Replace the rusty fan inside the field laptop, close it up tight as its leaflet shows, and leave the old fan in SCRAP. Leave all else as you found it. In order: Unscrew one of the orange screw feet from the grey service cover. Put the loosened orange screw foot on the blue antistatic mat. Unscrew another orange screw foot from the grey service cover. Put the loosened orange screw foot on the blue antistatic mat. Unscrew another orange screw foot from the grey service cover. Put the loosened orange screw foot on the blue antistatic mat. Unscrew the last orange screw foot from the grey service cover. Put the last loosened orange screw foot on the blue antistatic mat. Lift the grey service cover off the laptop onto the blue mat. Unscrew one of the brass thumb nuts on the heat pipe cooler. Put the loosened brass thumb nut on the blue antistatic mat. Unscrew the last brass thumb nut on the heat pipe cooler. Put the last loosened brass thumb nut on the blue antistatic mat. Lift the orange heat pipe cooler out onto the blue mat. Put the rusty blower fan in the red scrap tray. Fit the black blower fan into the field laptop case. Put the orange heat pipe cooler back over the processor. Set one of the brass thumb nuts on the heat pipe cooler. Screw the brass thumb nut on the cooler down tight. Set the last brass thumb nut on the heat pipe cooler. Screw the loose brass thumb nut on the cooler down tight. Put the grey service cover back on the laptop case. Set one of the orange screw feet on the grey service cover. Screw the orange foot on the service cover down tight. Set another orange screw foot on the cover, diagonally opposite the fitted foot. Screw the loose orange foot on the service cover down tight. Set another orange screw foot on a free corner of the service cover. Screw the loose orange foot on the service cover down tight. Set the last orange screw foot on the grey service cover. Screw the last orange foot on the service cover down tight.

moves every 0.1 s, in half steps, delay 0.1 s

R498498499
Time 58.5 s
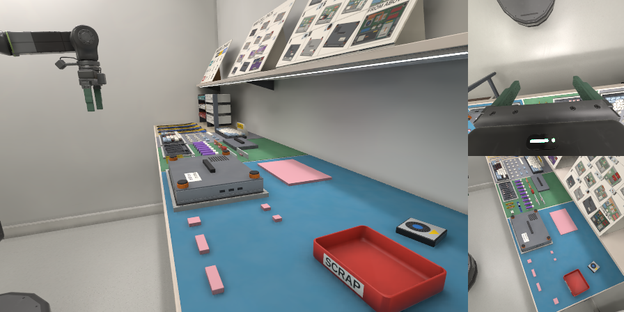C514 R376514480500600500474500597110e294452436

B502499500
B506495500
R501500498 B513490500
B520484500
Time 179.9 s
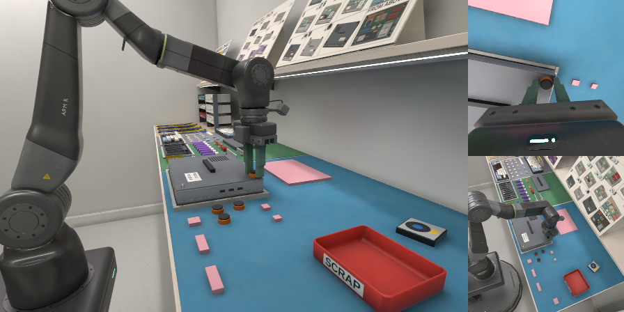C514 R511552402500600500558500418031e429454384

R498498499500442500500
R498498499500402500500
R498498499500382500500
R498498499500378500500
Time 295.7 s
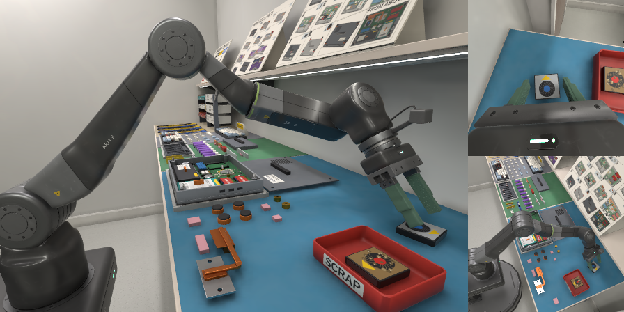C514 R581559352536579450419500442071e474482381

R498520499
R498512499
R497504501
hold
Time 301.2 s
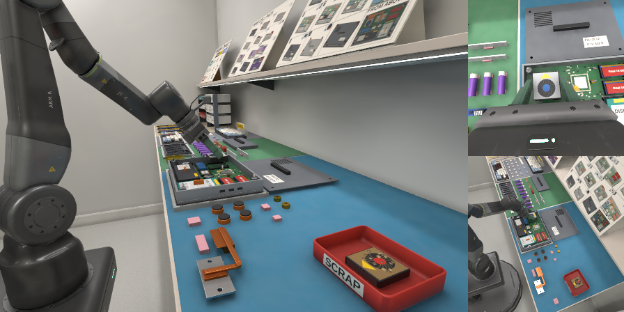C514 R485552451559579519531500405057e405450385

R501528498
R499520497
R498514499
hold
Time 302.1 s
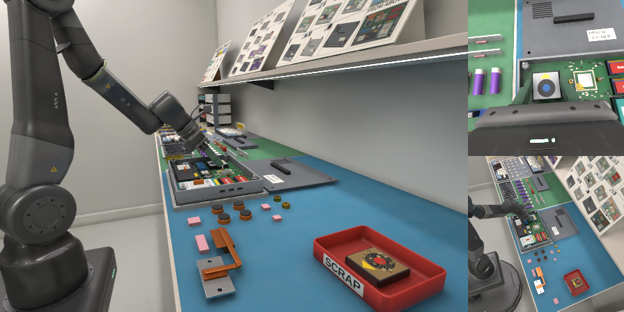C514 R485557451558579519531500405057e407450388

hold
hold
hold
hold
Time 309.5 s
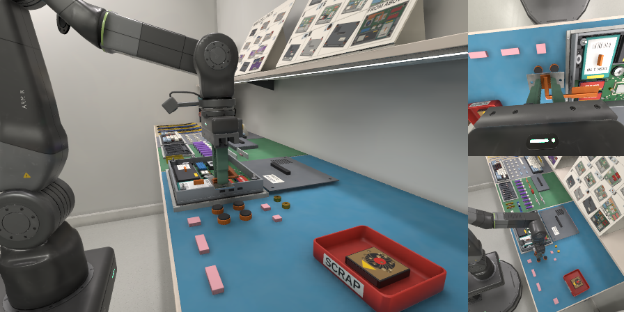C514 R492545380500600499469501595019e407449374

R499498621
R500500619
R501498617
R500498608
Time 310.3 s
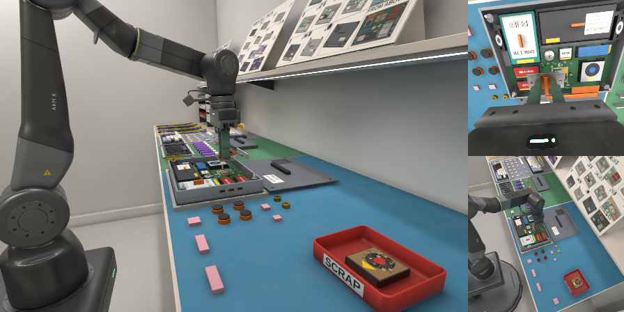C514 R492545425500600500469500595019e416451387

R501520532
R499520515
R499518504
hold
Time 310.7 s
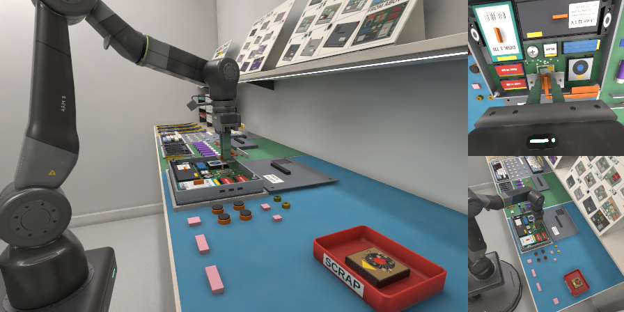C514 R492549431500600500469500595019e418452390

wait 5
R499498497
hold
hold
hold
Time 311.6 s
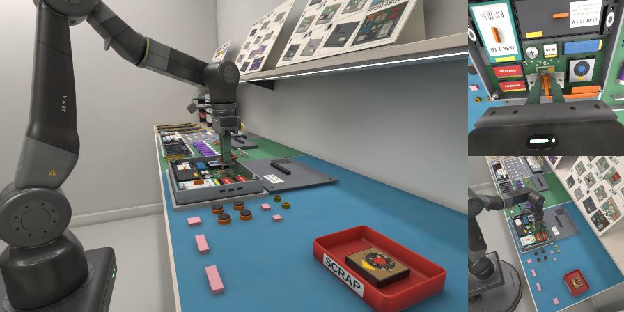C514 R492550431500600500469500595019e418452390

R498510499
R498522499500498500500
R499526497
R499524497
R498518499
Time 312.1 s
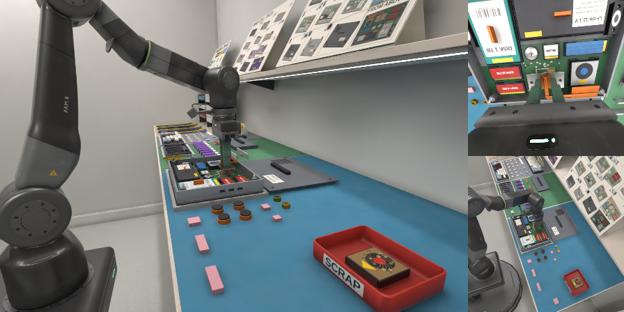C514 R492555431500600500468500595019e420453391

R498514499
hold
hold
hold
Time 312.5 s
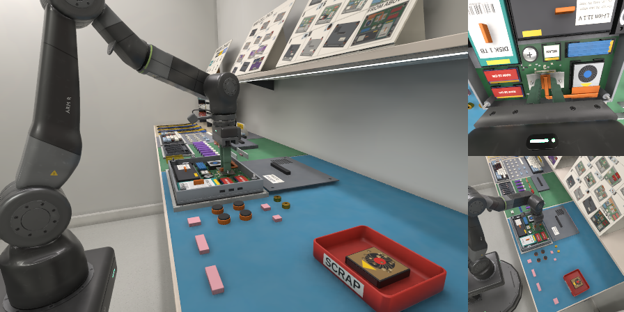C514 R492557431500600500468500595019e421453392

hold
R500500500500500500510
R500500500500500500508
hold
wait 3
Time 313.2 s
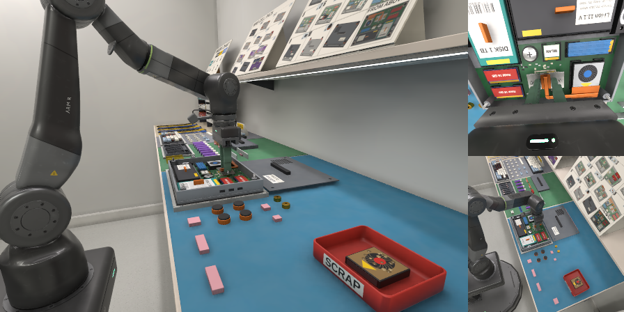C514 R492557431500600500468500595027e421454392

R499490497500490500500
R499474497500472500500
R509462486500458500500
R528464463500448500500
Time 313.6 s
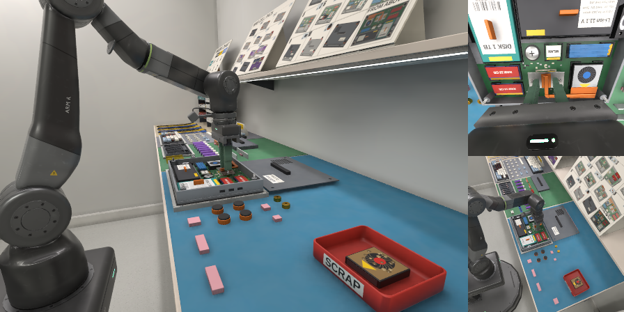C514 R492554431500600500456500590027e420453390

R549470439500444500500
R565476419500444500500
R573480409500444500500
R574482405500444500500
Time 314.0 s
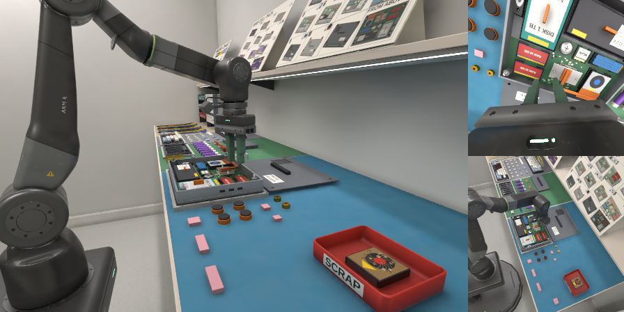C514 R503548417500600500424500565027e424453387

R572486411500444500500
R568492416500444500500
R555510428498444499500
R543530445499442497500
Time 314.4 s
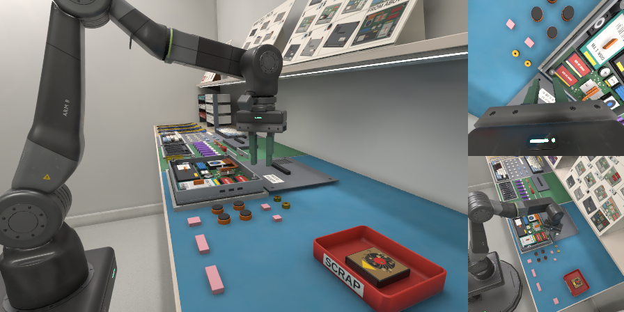C514 R518546399499600501404499529027e434456384

R527544465499444497500
R512548483500446500500
R502542494500458500500
R498532499501478498500
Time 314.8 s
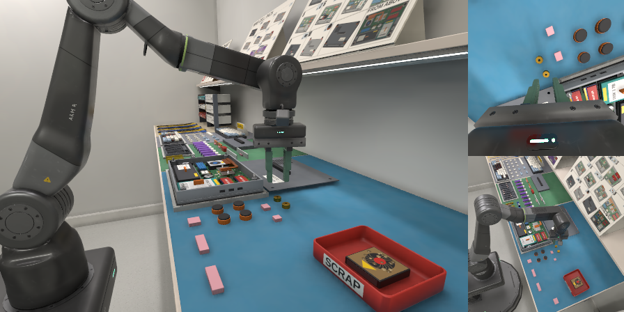C514 R524555392499600500401499490027e440459384

R498516499
hold
R498500499
hold
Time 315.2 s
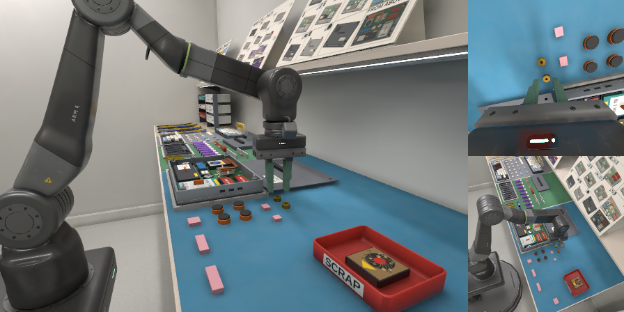C514 R524559392500600501401500484027e441459384

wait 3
R497498501
hold
R497498501
hold
hold
R498508499
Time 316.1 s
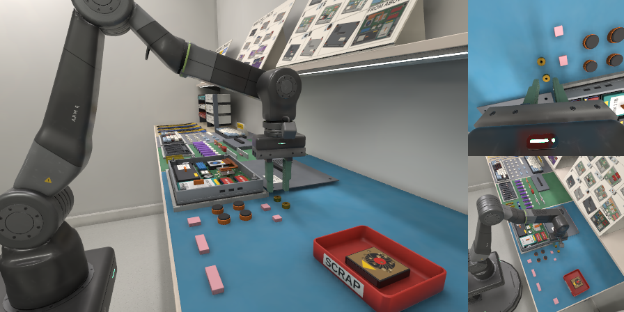C514 R524559392500600501401500484027e441459384

R498516499
R498520499
R498518499498500499500
R498514499
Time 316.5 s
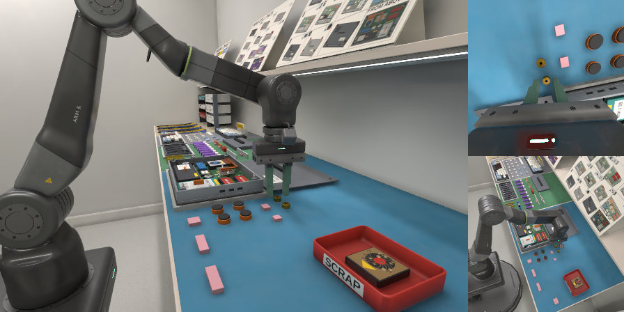C514 R524563392500600500401500484027e442460384

R497510501500500500500
hold
hold
hold
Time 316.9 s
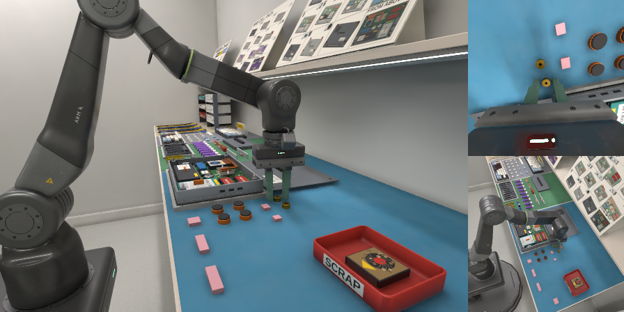C514 R523564392500600500401500484027e443460385

R498500499500500500485
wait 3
R498498499
hold
R498488499500492500500
R498474499500478500500
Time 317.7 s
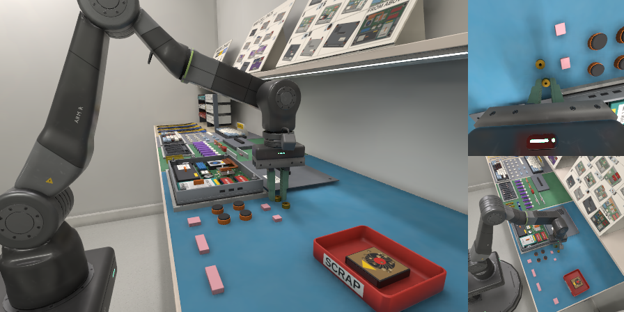C514 R523564392500600500401500484017e443460385

R497454503500464500500
R493434508500454500500
R481422523500448500500
R465422545500446500500
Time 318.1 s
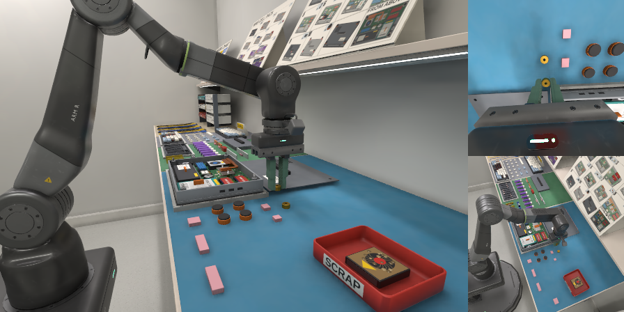C514 R522553394500600500410500457017e437457384

R449444567500446500500
R434476583500446500500
R429500591502446501500
R428506595502446501500
